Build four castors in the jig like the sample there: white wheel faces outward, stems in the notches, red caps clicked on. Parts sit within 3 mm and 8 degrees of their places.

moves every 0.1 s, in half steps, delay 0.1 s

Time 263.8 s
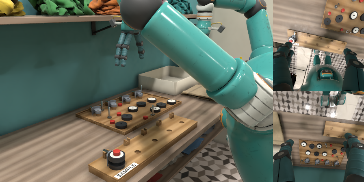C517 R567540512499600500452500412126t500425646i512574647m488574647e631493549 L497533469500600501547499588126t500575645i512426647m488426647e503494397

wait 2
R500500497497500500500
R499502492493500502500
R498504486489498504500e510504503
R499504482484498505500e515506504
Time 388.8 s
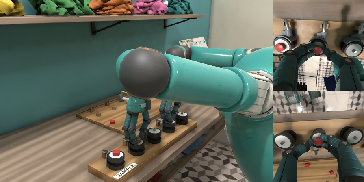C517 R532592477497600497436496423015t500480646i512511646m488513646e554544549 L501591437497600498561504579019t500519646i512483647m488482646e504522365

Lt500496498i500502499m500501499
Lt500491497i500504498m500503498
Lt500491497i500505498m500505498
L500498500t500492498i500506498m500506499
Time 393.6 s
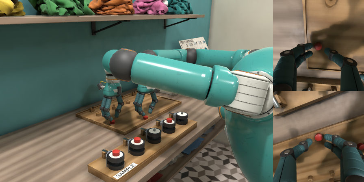C517 R511602515496600497419496442029t500476646i512522646m488522647e567550567 L475601501497600496561504579029t500523645i512477646m488477647e493533431

R500512500 L502512501
hold
hold
Rt500506499i500496500m500495500 Lt500496500i500505500m500505500
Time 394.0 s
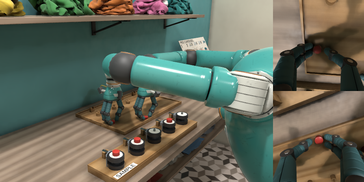C517 R511605515496600497419495442029t500476646i512522646m488522647e567552567 L475605502497600497561504579028t500523645i512477646m488477647e492535431

hold
Rt500506500i500496500m500495500 Lt500496500m500505500
Rt500505500i500496500m500495500 Lt500496500i500505500m500505500
Rt500504500i500496500m500495500 Lt500496500i500505500m500505500
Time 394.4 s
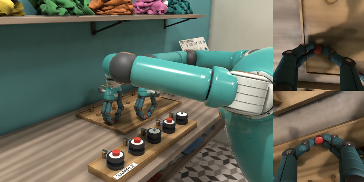C517 R511605515496600497419496442019t500482645i512518646m488518647e567552567 L476605502497600497561504579020t500520645i512482646m488482647e492535431

Rt500505500i500496500m500495500 Lt500496500i500505500m500505500
Rt500499500i500501500m500495500 Lt500501500i500502500m500505500
Rt500502499i500499499m500499499 Lt500499499m500502499
Rt500506497i500495498m500496498 Lt500494498i500504498m500504498
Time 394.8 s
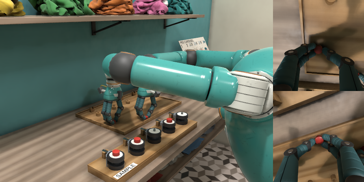C517 R511605515496600497419495442015t500483646i512517647m488514647e567552567 L476605501497600497561504579015t500518645i512485647m488486647e492535431

Rt500511496i500492498m500494497 Lt500489496i500507497m500506497
R500492500t500508497i500494498m500495498 L500488500t500489496i500508497m500507497
R500478500 L500466500
R501456498 L511444489
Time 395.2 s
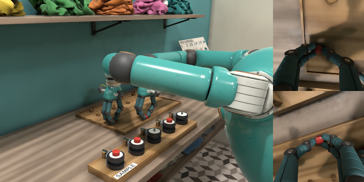C517 R511604515496600497419496442013t500485645i512516646m488513646e567552567 L475603501497600497561504579013t500516645i512486646m488487646e492534431

R504434498i500494498 L530434468
R520430490502494501500m500495498 L550440445
R546446477502488501500t500508497 L564460431e498456425
R564466469500486500500 L570478425
